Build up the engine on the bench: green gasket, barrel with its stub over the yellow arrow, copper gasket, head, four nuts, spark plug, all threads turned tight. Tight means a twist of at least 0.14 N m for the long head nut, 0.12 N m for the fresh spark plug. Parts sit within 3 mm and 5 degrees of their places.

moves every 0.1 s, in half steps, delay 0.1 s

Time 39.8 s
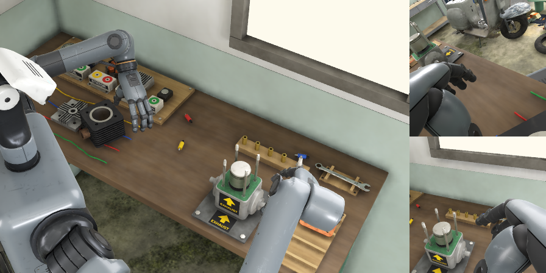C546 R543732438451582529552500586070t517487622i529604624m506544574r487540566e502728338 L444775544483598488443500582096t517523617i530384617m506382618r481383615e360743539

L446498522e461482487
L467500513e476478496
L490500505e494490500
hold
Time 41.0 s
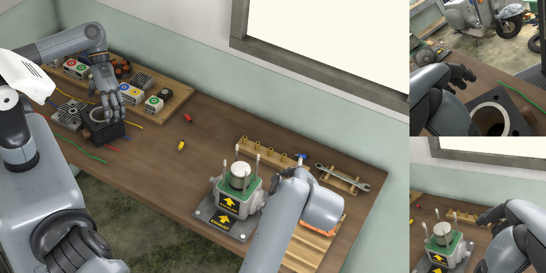C546 R542732438451582529552500586070t517487622i529604624m506544574r487540566e502728338 L424775552483598488443500582096t517523617i530384617m506382618r481383615e346736534

hold
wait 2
R500500500
L500504500500502500500
L498508498
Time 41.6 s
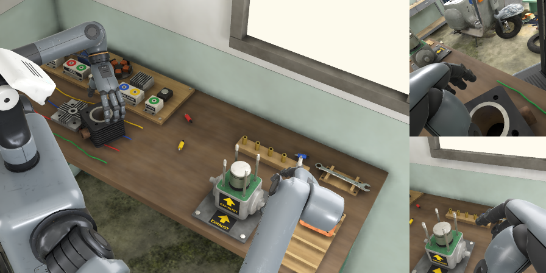C546 R542732438451582529552500586070t517487622i529604624m506544574r487540566e502728338 L424775552483598488443500582096t517523617i530384617m506382618r481383615e346736534

L498512498
L500512500
L500510500
L500510500
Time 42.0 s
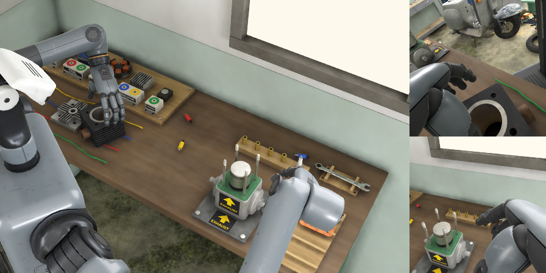C546 R542732438451582529552500586070t517487622i529604624m506544574r487540566e502728338 L423777552483598488444500583096t517523617i530384617m506382618r481383615e346736534

L500512500
L500512500
L500510500
L500510500
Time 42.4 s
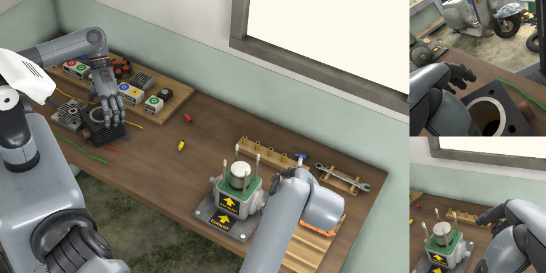C546 R542732438451582529552500586070t517487622i529604624m506544574r487540566e502728338 L424780552483598488444500583096t517523617i530384617m506382618r481383615e346737533

L500510500
L500512500
L500512500
L500510500
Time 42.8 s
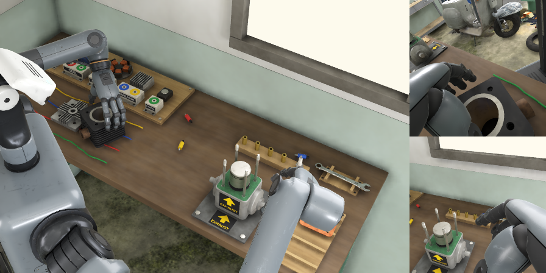C546 R542732438451582529552500586070t517487622i529604624m506544574r487540566e502728338 L424782552483598488444500583096t517523617i530384617m506382618r481383615e347738533

L500510500
L500510500
L500512500
L500512498
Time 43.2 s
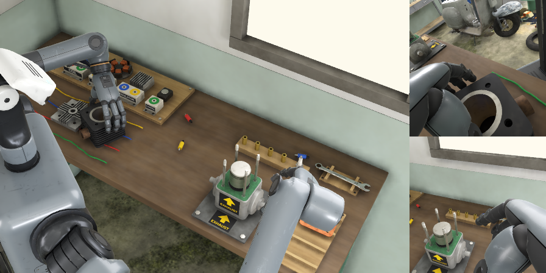C546 R542732438451582529552500586070t517487622i529604624m506544574r487540566e502728338 L424785552483598488444500583096t517523617i530384617m506382618r481383615e347739533

L500510498
L500508500
hold
hold
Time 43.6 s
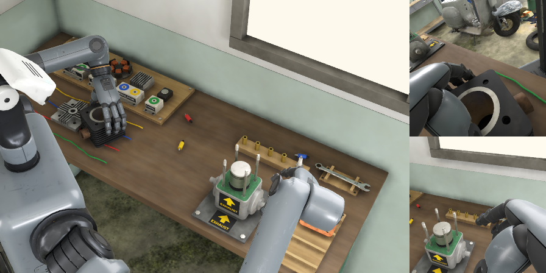C546 R542732438451582529552500586070t517487622i529604624m506544574r487540566e502728338 L424787552483598488444500583096t517523617i530384617m506382618r481383615e347739533

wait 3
Lt500495502i500503502m500505503r501505503
hold
Lt500501500i500504503m500505503r501505503
Lt500502499i500504503m500505503r501505503
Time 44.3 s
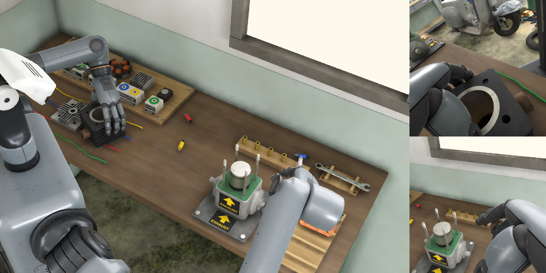C546 R542732438451582529552500586070t517487622i529604624m506544574r487540566e502728338 L424787552483598488444500583096t517521617i530386618m506386621r481386617e347739533

Li499505503m500505503r501505503
Li500500499m500505503r501505502
Lm500505501r500501500
Lt500501500i500499499m500505501
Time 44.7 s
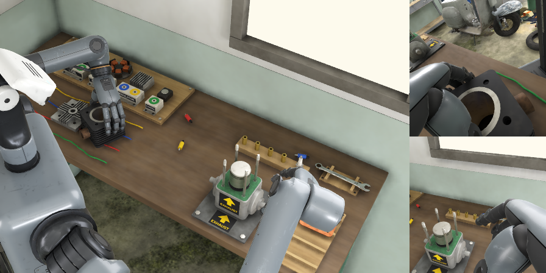C546 R542732438451582530552500586070t517487622i529604624m506544574r487540566e502728338 L424787552483598488444500583096t517523617i530388620m506392625r482392620e347739533

Li500498499m500505500
Lt500496501i500499500m500501500
Lt500482506i500508503m500505501r500502501
Lt500469507i499516505m500510501r500504501
Lt500465506i499519504m500514501r500506502
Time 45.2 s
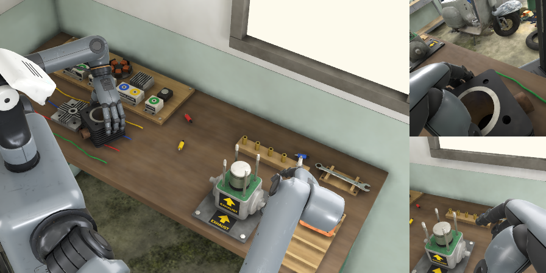C546 R542732438451582530552500586070t517487622i529604624m506544574r487540566e502728338 L424787552483598488444500583096t517519618i530388620m506395624r482391620e347739533

Lt500470505i499516504m500515501r500507502
Li499515504m500517501
Li500514504r500507502
Li500515504
hold
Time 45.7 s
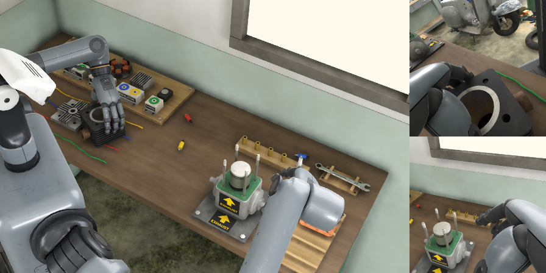C546 R542732438451582529552500586070t517487622i529604624m506544574r487540566e502728338 L423787552483598489444500583096t518513620i529392620m506394625r482392620e347739533

Lt498473504i500515504r501512503
L500500498i500516504
L500494500t497473503i500516504
L500476500i500516504r501510503
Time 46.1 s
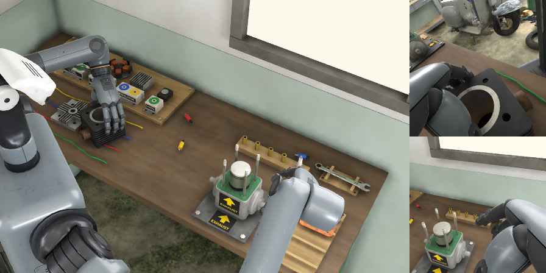C546 R542732438451582529552500586070t517487622i529604624m506544574r487540566e502728338 L424787552483598489444500583096t518513621i529391620m506394625r482393620e347739533

L502444500t496474503i500516504
L516418495500498500500i500517505m500519501r501512503
L545412484500494500500i500517505r500507502e524472526
L575424478500492500500t495475502i500518505e539472535
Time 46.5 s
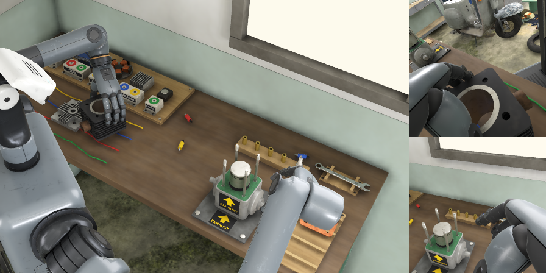C546 R542732439451582529552500586070t517487622i529604624m506544574r487540566e502728338 L425778552483598488443500582096t519512621i530390619m506393624r482391619e347737534

L590444473500492500500i500519505e549474538
L596458472500490500500t494476502i500520506r501508503e555482536
L596460470500490500500i500520506
L596460470500490498500i500520506
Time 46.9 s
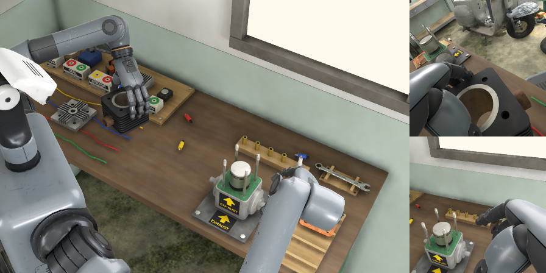C546 R543732439451582529552500586070t517487622i529604624m506544574r487540566e502728338 L446765546483598487437499578096t518511622i530388619m506391624r482388618e357732542

L598460470500488498500i500521506r501511503
L598460470498488498500i500521506
L598460470498490498500t494479502i500521506
L598460468500490498500i500521506r501509503
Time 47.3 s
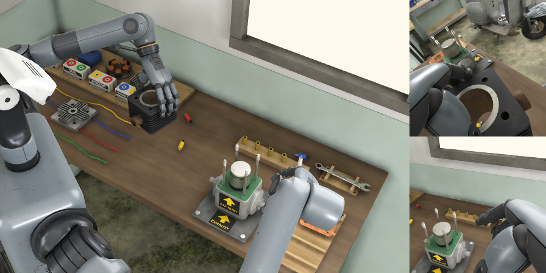C546 R542732439451582529552500586070t517487622i529604624m506544574r487540566e502728338 L467757539484598485431499572096t517510622i530388619m506391624r482389618e373731548

L598460468500488498500i500521506
L598460468500488498500t495479502i500521506
L598460468502490498500i500521506
L598458468502490498500t496480502i500521506m500522502
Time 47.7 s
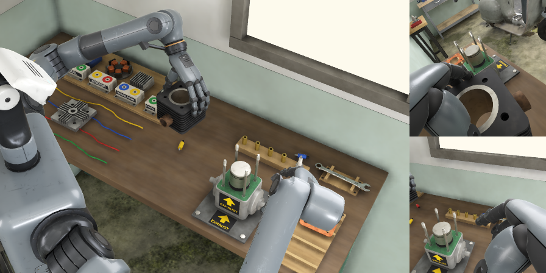C546 R542732439451582529552500586070t517487622i529604624m506544574r487540566e502728338 L488750533485598484425499566096t516511622i530388619m506391624r482389618e393732550

L596458468500490498500i500521506r501510503
L596460468500490496500i500521506
L596460470500490496500i499521506
L598460470500488498500i499521506
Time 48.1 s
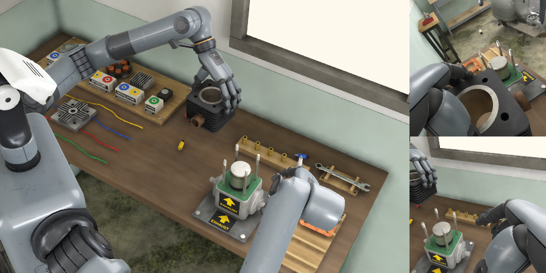C546 R543732439451582529552500586070t517487622i529604624m506544574r487540566e502728338 L507743528486598483421499561096t516511622i530388619m506391624r482389618e414730548

L598458468502488498500t497480502i499521506
L590460469502490498500i499521506
L572468474502492498500i499521506
L549476482i499521506
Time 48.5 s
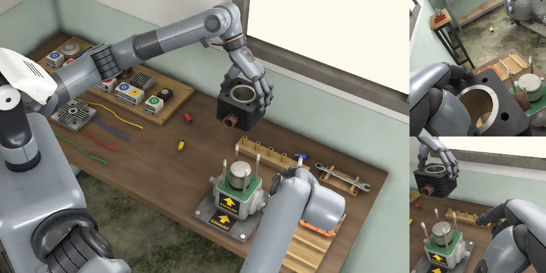C546 R543732438451582529552500586070t517487622i529604624m506544574r487540566e502728338 L530735521487598482416499554096t516511622i530388619m506391624r482389618e433723540

L521484492i499521506
L504490498t497480502i499521506r501510504
L498492500500498498500i499522506
Lt498479502i499521506r501511504
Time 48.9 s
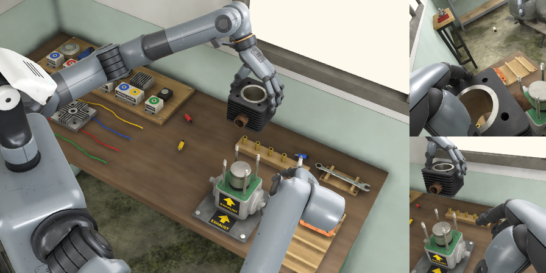C546 R543732438451582529552500586070t517487622i529604624m506544574r487540566e502728338 L534734520488598482415499552096t516511622i530388619m506391624r482389618e439720536

L498492498500500498500i499521505r501513504
Li499521505
Li499521505
Li499520505
Li499520506
L498490498i499520506
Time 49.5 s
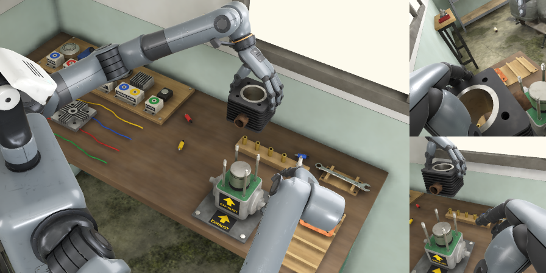C546 R543732439451582529552500586070t517487622i529604624m506544574r487540566e502728338 L534733520489598482415500552096t518511622i530389619m506392624r482390619e438720537

Li499520506
Li499521506
Li499521506m500521502
Li499521506
Lt496479502i499521506
L495492488i499521506
L492494475i499521506
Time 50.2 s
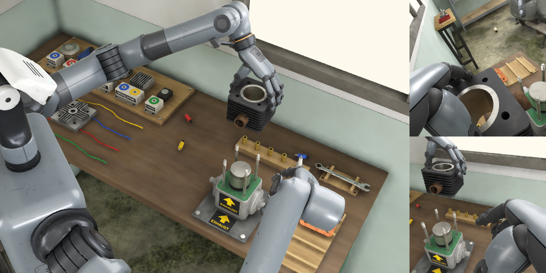C546 R543732439451582529552500586070t517487622i529604624m506544574r487540566e502728338 L534733520489598482415500552096t518511622i530388619m506392625r482390619e438720537

L488494455500502500500i499521506
L483494437i499521506
L482494429498502500500i499521506
L482496427498502500500t495478502i499521506
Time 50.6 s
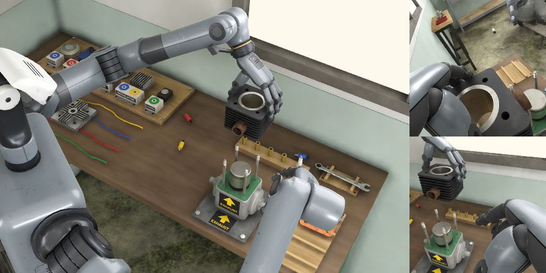C546 R543732439451582529552500586070t517487622i529604624m506544574r487540566e502728338 L532734510489598483415500553096t518511622i530388619m506392625r482390619e437723537

L482496427i499521506e498506500
L482496427500502500500i499522506
L485498435i499522506
L488502443498502500500i499522506
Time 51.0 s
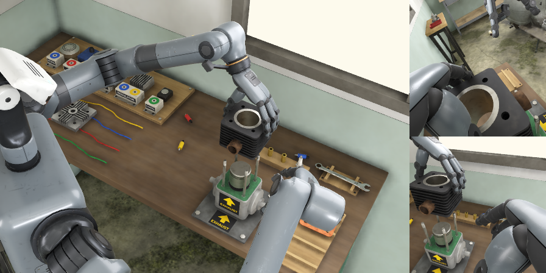C546 R543732438451582529552500586070t517487622i529604624m506544574r487540566e502728338 L529734494488598482416499554096t518511622i530388619m506392625r482390619e436725537

L489504459i499522506
L492502475i499522506
L495498488i499522506
Li499522506
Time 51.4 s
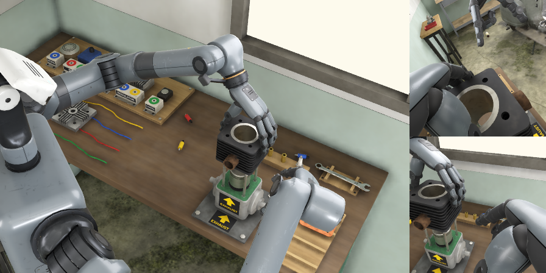C546 R543732438451582529552500586070t517487622i529604624m506544574r487540566e502728338 L527736485488598482416500555096t518511622i530388619m506392625r482390619e437727536

Li499522506
Li499522506
Li499522506
Li499522506
L498492498500500498500i499522506
L498496500i500522506
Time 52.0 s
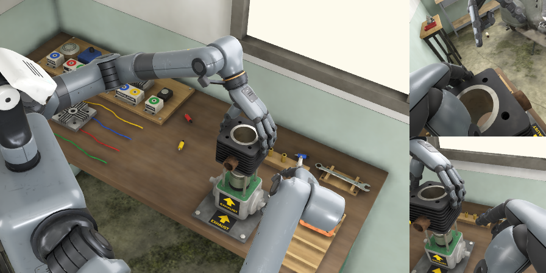C546 R543732438451582529552500586070t517487622i529604624m506544574r487540566e502728338 L527737484488598482416500555096t518511622i530388619m506392625r482390619e437728536

L498500500i500522506
L498502500i500522506
L498504500i500522506
L498504500i500522506
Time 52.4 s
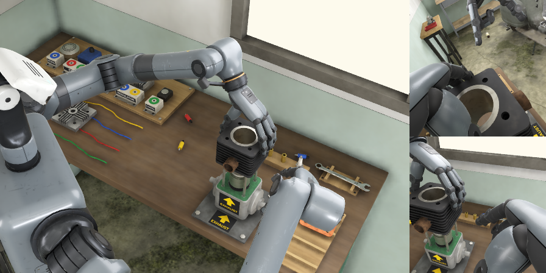C546 R543732438451582529552500586070t517487622i529604624m506544574r487540566e502728338 L527738484488598482416500555096t518511622i530388619m506392625r482390619e437729536

L498502498i500523506
Li500523506
Li500523506
Li500523506
Li500523506r502511504
L498494500i500523506
L498502500i500523506
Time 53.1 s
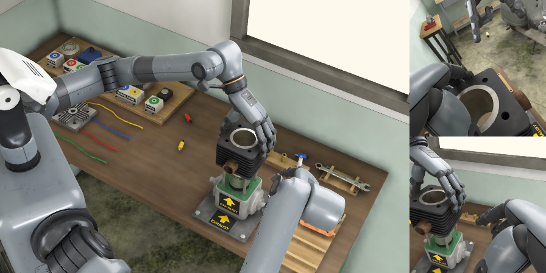C546 R543732438451582529552500586070t517487622i529604624m506544574r487540566e502728338 L527740484488598482416500555096t518511622i530388619m506392625r482390619e436729536

L498512500i500523506r502513504
L498524500i500523506
L498534500i500523506r502513504
L498540500i500523506
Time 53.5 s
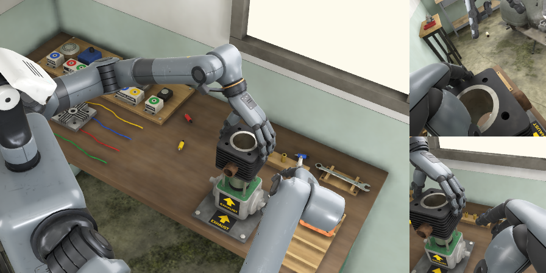C546 R543732438451582529552500586070t517487622i529604624m506544574r487540566e502728338 L527744484488598482416500555096t518511622i530388619m506392625r482389619e435731536

L498540498i500523506
L498540498i500523506
L498538500i500523506
L498534500i500523506
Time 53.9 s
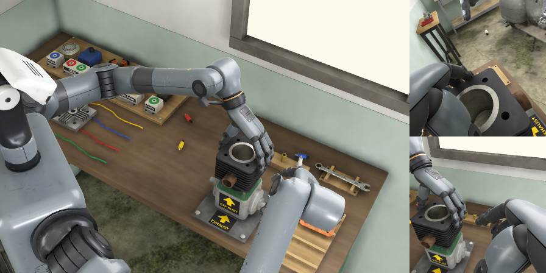C546 R543732438451582529552500586070t517487622i529604624m506544574r487540566e502728338 L527754484488598482416500555096t518511622i530388619m506392625r482389619e433736536

L498530500i500523506
L500520498i500523506r502512504
L498510500i500523506r502512504
L498500500500500498500i500523506r502512504
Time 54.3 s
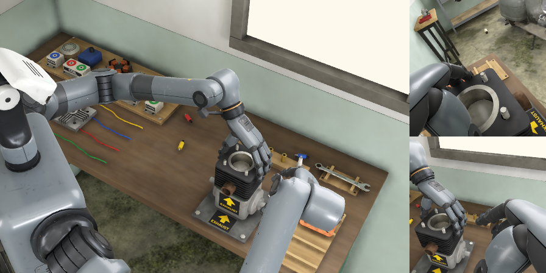C546 R543732438451582529552500586070t517487622i529604624m506544574r487540566e502728338 L527762484488598482416500555096t518511622i530388619m506392625r482389619e432740535

Li500523506
Li500523506r502513504
Li500523506
Li500523506
L500494500i500523506
L500496500i500523506r502512504
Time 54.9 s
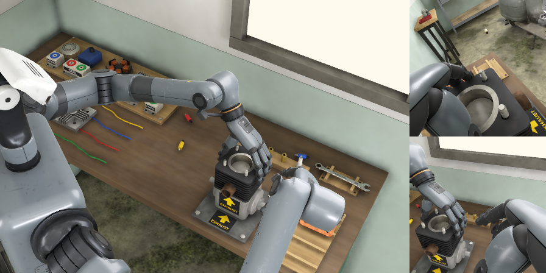C546 R543732438451582529552500586070t517487622i529604624m506544574r487540566e502728338 L527763484489598482416501555096t518511622i530388619m506392625r482389619e431741535

L498498500i500523506r502512504
L498500500i500523506r502512504
L500500500i500523506r502513504
L500502500i500523506r502513504
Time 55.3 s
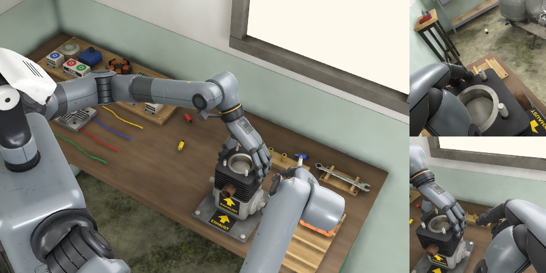C546 R542732438451582529552500586070t517487622i529604624m506544574r487540566e502728338 L527764484489598482416501555096t518511622i530388619m506392625r482389619e431741535

Li500523506
L500494500500500500500i500523506
Li500523506
Li500523506r502512504
Li500523506r502512504
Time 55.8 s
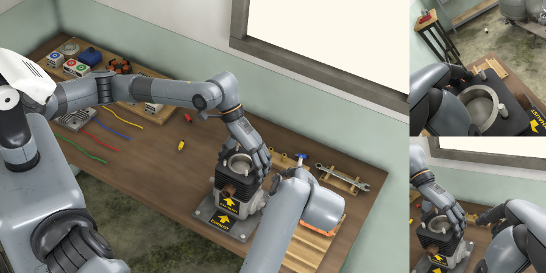C546 R542732438451582529552500586070t517487622i529604624m506544574r487540566e502728338 L527764484489598482416501555096t518511622i530388619m506392625r482389619e431741535

Li500523506r502512504
Li500523506
Li500523506
R504506504 L498500500t497488502i500512504m500512501r501507502
R515520511498500496500 Lt500499500i500501500m500501500r500501500
R530536520495502492500 L500500500498500502500t500501500i500499500m500499500r500499500
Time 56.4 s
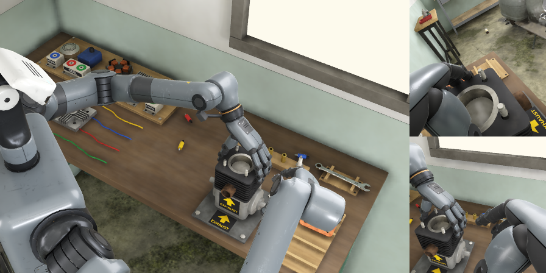C546 R543733439451582529552500586070t517487622i529604624m506544574r487540566e502728339 L527764484489598482416501555096t518512622i530387619m506391625r482388618e431741535

R544552529493504492500 Lt500501500i500500499m500499499r500499500
R553562534491504491500 Lt500501500i500499499m500498499r500499499
R555566536491502489500 Lt500500501i500498498m500498498r500498498
R555566536493504489500 L498492500t500504499i501491494m500493496r499493495
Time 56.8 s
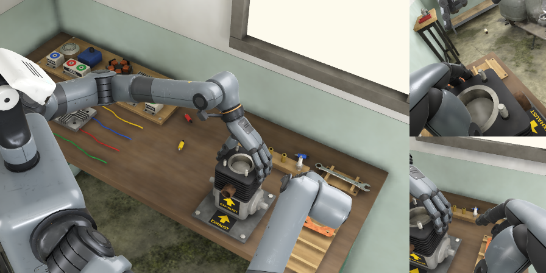C546 R554746446457587525553502585070t517487622i529604624m506544574r487540566e506731346 L527764484488598481416501555096t518517620i530386617m506389624r481386617e431741535

R557566536493504489500 L500476500t499511494i501488492m500492494r499490493
R557566536491504487500 L500454500t499510494i501491494
R557566536491504487500 L500432500t499505497i500497498m500499499r500498498
R555566536493504489500 L489420507t500499500i500501501r500502502
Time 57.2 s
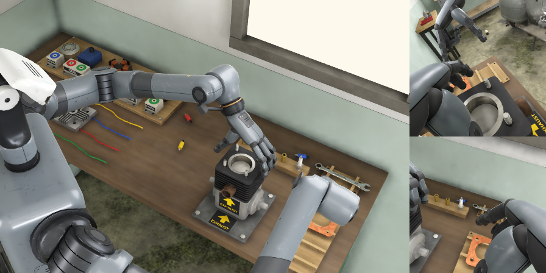C546 R566761454464591521555503583070t517487622i529604624m506544574r487540566e510735357 L527756484488598481416501555096t517525616i531374610m506381618r480377610e432739536

R555566536493504489500 L471422518500504502500t500499500i500503503r500504503
R557566538491504487500 L450440530498508502500i500504503r500504503
R557564538491504487500 L431468545498508504500i500504503r500504503
R551558534493504489500 L420490554498510506500i500504503
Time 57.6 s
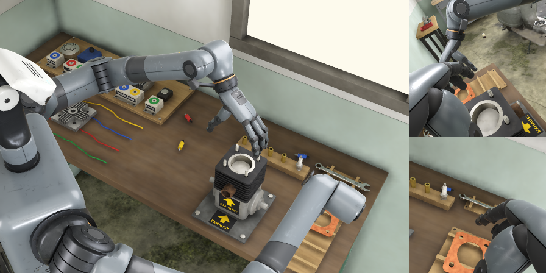C546 R577774461471594517557503582070t517487622i529604624m506544574r487540566e514738371 L521742488488597481418500557096t517524616i531377612m506382619r481380613e431733539

R540544525495502490500 L414500557496512506500i499504504
R525528514497502492500 L414506555496512504500i500504503
R510512505 L414512555496510504500
R502502502 L414518555498510506500
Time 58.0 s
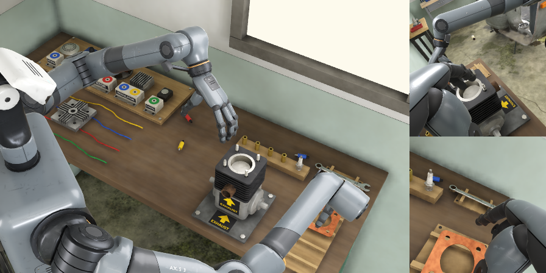C546 R586785468477596513559503581070t517487622i529604624m506544574r487540566e515738383 L500742501483597481423499564096t517524616i530383617m506382619r481383615e415734546

L416524553498512506500
L416528555496512506500e421500510
L416530555496510506500e418496506
L416528555498510506500e422494502
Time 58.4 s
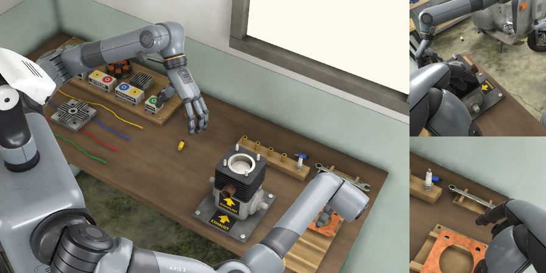C546 R586785468478597513559502581070t517487622i529604624m506544574r487540566e515739384 L481747513478596481429498570096t517524616i530383617m506382619r481383615e397735549

L416528555498510506500e426492498
L416530555498510506500
L416530553498512506500
L416528553496512506500
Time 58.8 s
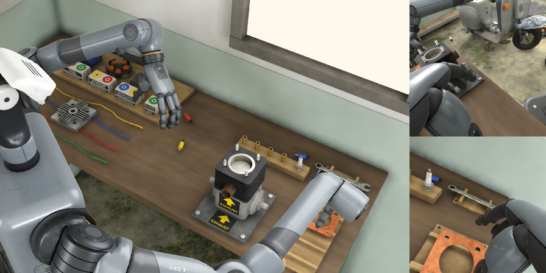C546 R586785468478597514559502581070t517487622i529604624m506544574r487540566e515739383 L462753525473594481434496575096t517524616i530383617m506382619r481383615e379734548

L416528555496510506500
L416530555498510506500
L416530555498510506500e441466487
L416530555498510506500e447456488
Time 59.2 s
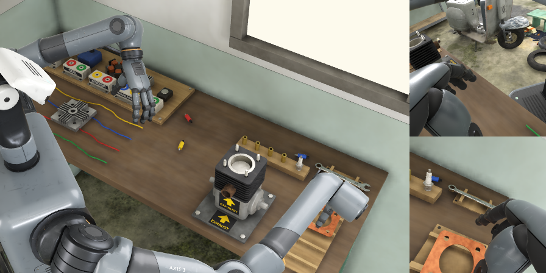C546 R586785468478597514559502581070t517487622i529604624m506544574r487540566e515739383 L444759536468593482441496580096t517524616i530383617m506382619r481383615e366733545

L416528555498510506500e455454487
L416528553498510506500e461452487
L416528553498512506500e469452488
L414530555498512506500e471454488
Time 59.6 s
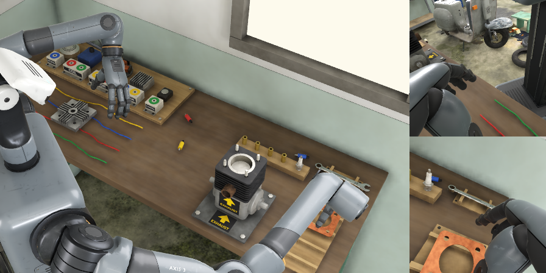C546 R586785468478597514559502581070t517487622i529604624m506544574r487540566e515739383 L425765548463591483447495585096t517524616i530383617m506382619r481383615e354723542

Re500500498 L414530555498510506500e479456490
L416528553498510506500e487448491
L416528553500510506500e494454494
L424526548500510506500e500460496
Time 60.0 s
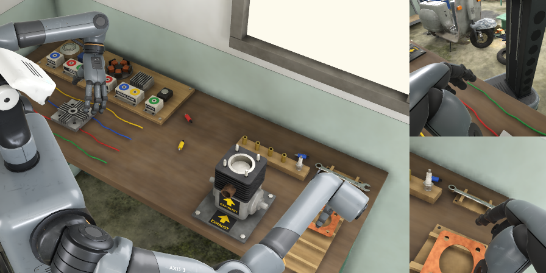C546 R586785468478597514559502581070t517487622i529604624m506544574r487540566e515739383 L407771560459590484455495589096t517524616i530383617m506382619r481383615e350713540

L441520537500508504500e504472500
L462512525500506502500
L483504511500502502500
hold
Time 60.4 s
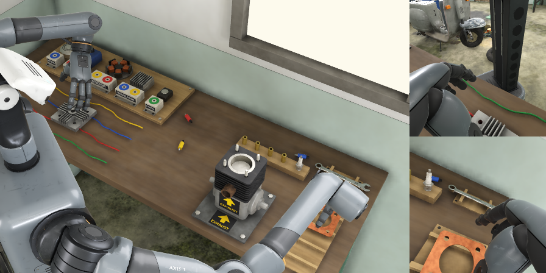C546 R586785468478597513559502581070t517487622i529604624m506544574r487540566e515738383 L396774567456589486459494591096t517524616i530383617m506382619r481383615e350707539

hold
hold
hold
L500502500
L502504500
